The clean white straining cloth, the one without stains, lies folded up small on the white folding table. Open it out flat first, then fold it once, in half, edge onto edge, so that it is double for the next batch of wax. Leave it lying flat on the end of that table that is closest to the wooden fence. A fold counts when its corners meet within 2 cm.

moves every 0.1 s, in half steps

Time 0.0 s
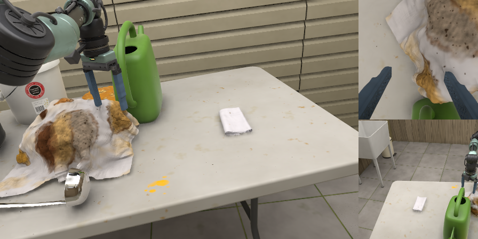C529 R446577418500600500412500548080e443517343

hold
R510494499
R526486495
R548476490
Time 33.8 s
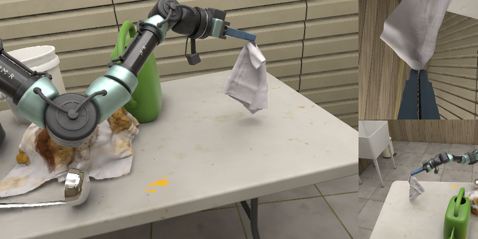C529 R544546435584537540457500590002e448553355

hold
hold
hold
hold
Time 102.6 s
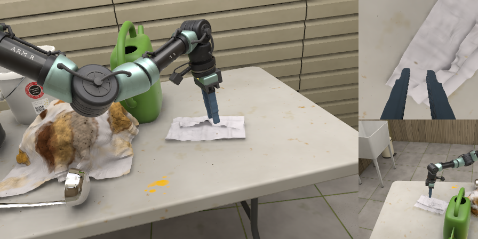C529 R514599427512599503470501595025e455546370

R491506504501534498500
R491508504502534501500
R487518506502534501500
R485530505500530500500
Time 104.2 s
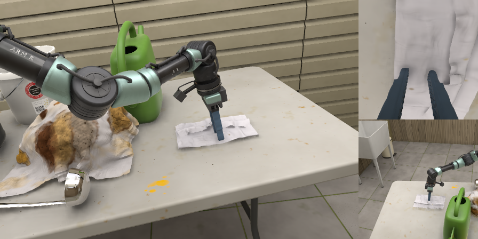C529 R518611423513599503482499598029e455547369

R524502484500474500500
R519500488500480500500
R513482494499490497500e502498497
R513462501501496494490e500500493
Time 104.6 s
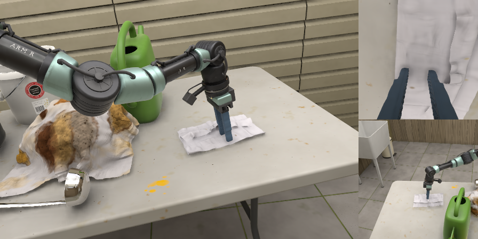C529 R522610420513599505467500595029e457545368

R529448513507500485486
R550444521507500476481
R552456522507500476500
R541474520507500481500
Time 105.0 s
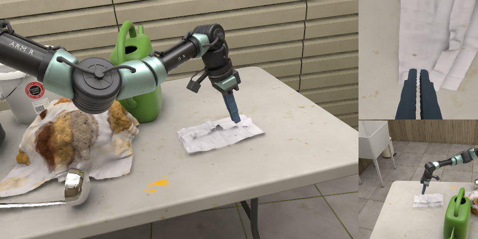C529 R531599424527596510467500594005e458543367

R523488512505500489500
R509496505
hold
hold
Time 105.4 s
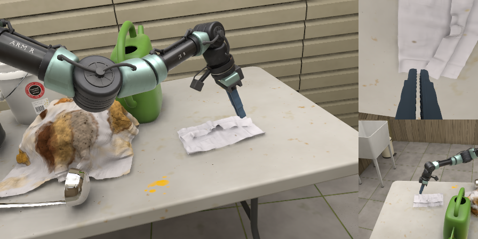C529 R534597425532594511467500594005e458542367

R509516505504506498500
R519534511505512496500
R523548516505514496500
R521552515505512496500
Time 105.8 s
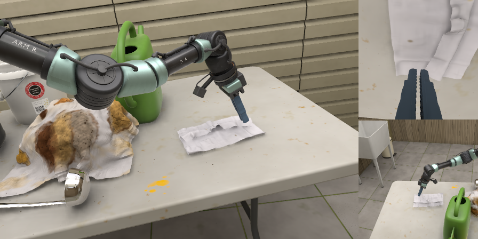C529 R537604428534593512474498596005e458542371

R514542508504508498500
R505530503503504499510
R500514504
R497504510500500500519
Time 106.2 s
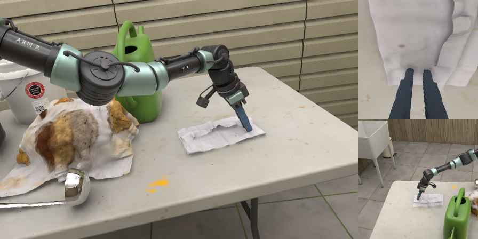C529 R539611429536593512477496597015e458542374

R496502514
R497502512499498502510
R497502512
R497502510500500500511
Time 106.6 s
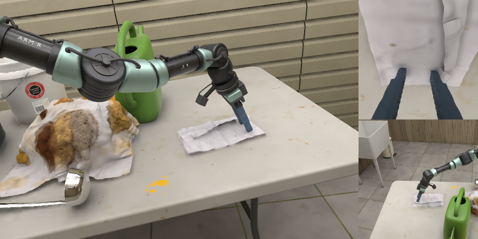C529 R538611432535593512477496597036e458541377

R496502514
R497502512500500500511
R497502512
R497502510500500500511
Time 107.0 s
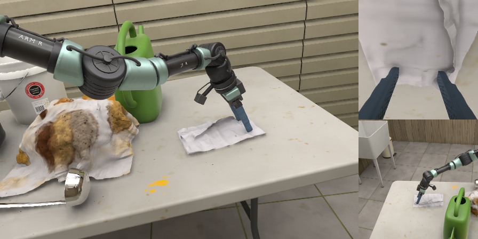C529 R538610434536593512477497597058e458540379

R496502514
R497502512502500501511
R497502512
R497502510
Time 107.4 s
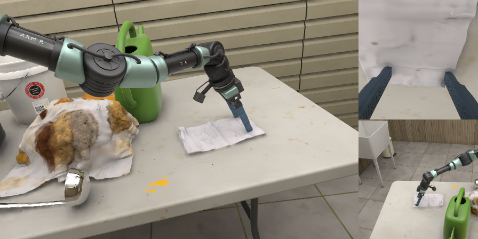C529 R537610437536593512477496597080e458540380

R498502508
R500500504
R498484503
R492466502499500502490
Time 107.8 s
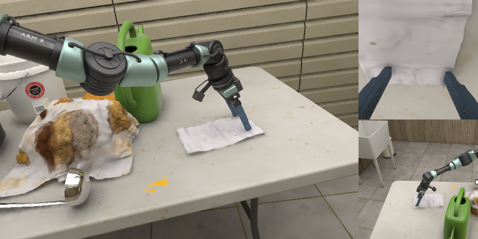C529 R537609438535593512477496597080e458540380

R473458486497496505490e497514470
R450458467495492511471
R435464453494490513500
R430468450492490514473
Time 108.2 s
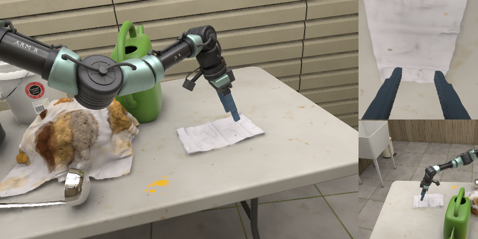C529 R527600432529595511472498596047e457544371

R425470450492488516500
R429470452492488516487
R443476459492492514500e484516472
R458484470494494510500
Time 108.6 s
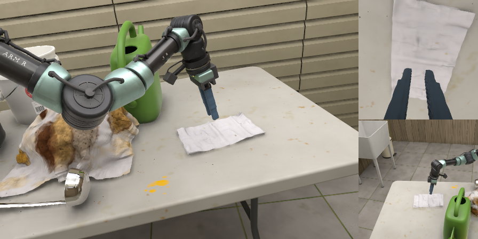C529 R513594422519598507465500594020e453549361

R477492484
hold
hold
hold
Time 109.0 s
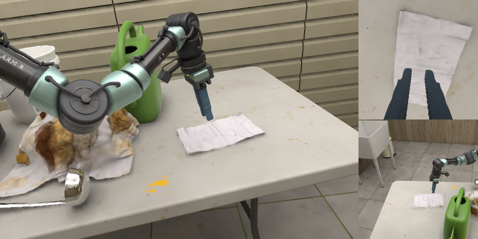C529 R510593420516598506464500593020e452549360

R517504510502504497497
R536510522503508490492
R556516532505512484500
R569520540505516480496
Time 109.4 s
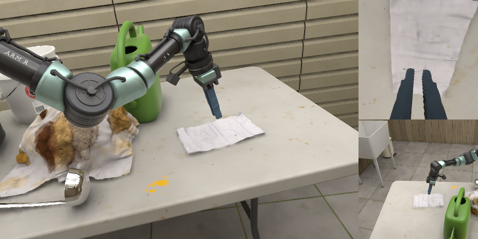C529 R519595425525597508471500596006e454548363

R576520544505518477500
R576522544507518476500
R575526546507518476500
R569534544507516476500
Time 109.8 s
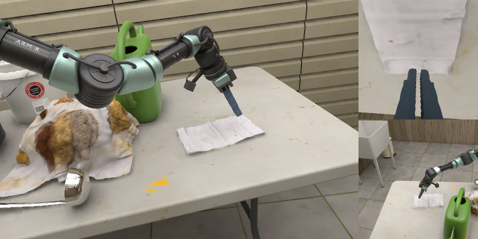C529 R535601435541591507484500599006e457543374

R554540538507512481500
R539542528506508487504
R521536515502504492504
R507526504502502497504
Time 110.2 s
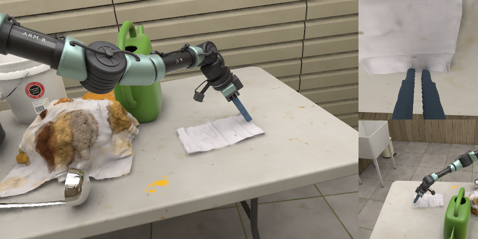C529 R542609440549587507489498599010e457540384

R500516504
R498506511500500500510
R497502512
R499502509500500500509
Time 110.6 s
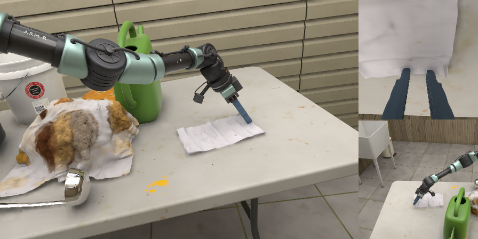C529 R542610442549587507489498599031e457539386

R498502511
R498502511500500500510
R498502511
R498502511500500500509
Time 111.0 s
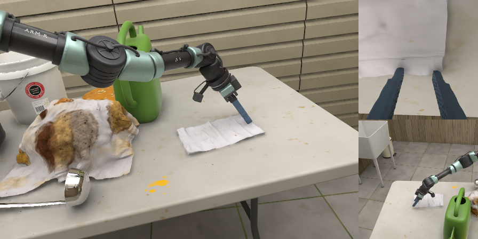C529 R542610444550587507489498599050e457538389

R499502513
R499502509500500500510
R498502511
R499502509
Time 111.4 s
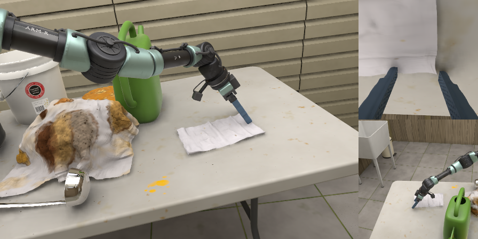C529 R541610446550586507489498599062e457537391

R499502509
R500500504
R497486501
R495470497501500503506
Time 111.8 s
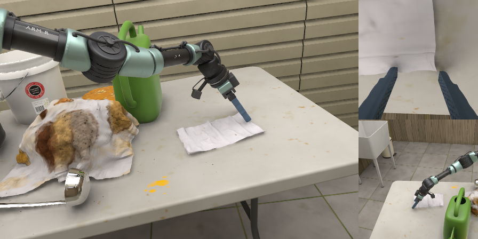C529 R541608447549587507489498599062e457537392

R485452486499496506500e506514459
R473442474497494510514
R466440463497492512500
R461442460496490514504
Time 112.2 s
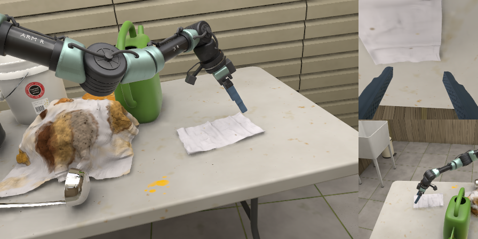C529 R535596441542590508484499599080e458540381

R467454466496492514500
R477468477497494510500
R488484488499496506500
hold
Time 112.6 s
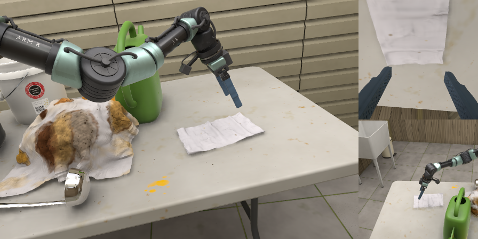C529 R530590437536593508480499598080e459540374

hold
hold
hold
R492484490499498502500
R483468478497496505500
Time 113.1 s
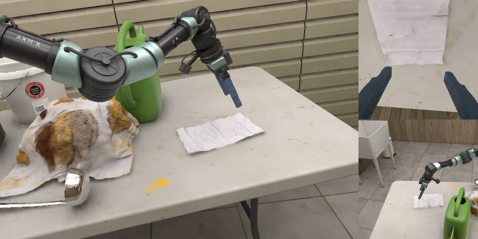C529 R530589436536593508480500598080e459540373

R472452465498494508500
R461442456498494511500
R454442449497492512500e498504464
R448446447496490514500e495506466
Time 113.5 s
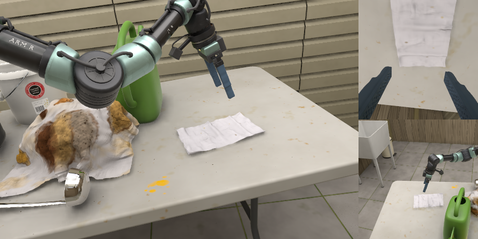C529 R522577427529595508475500597080e460540366

R438454448497490512500e496502456
R431462449495492511500e497496444
R428468449495492511500e498490442
R429472452495490511500e497488444
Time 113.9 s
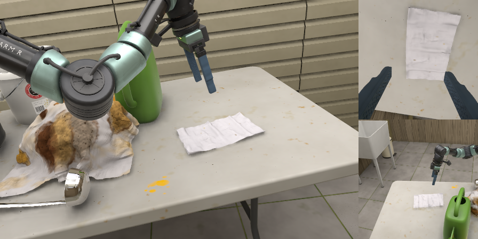C529 R508568416521597507468500595080e458540354

R442478460497492510500e495492457
R458484472499496506500e496492467
R476492485500498504500e500492481
hold
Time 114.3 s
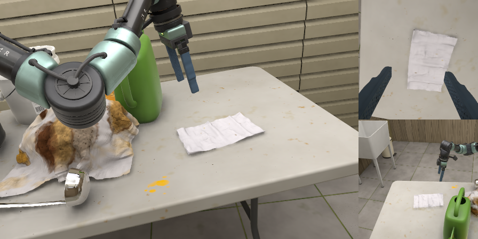C529 R498564409517598507464499593080e458539347

hold
hold
hold
hold
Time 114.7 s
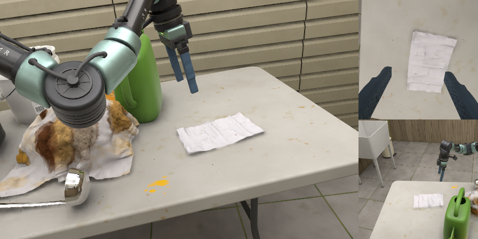C529 R498564409516598507464499593080e458538347

hold
hold
hold
hold
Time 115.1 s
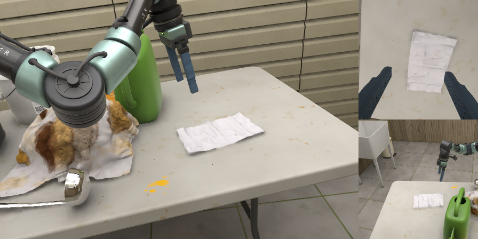C529 R498564409516598507464499593080e458538347

hold
hold
hold
hold
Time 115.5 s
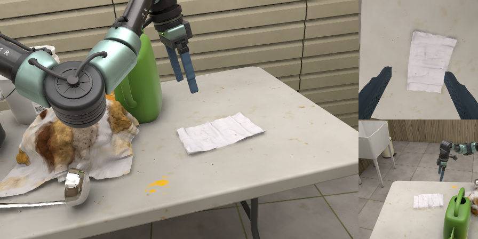C529 R498564409516598507464499593080e458538347

done
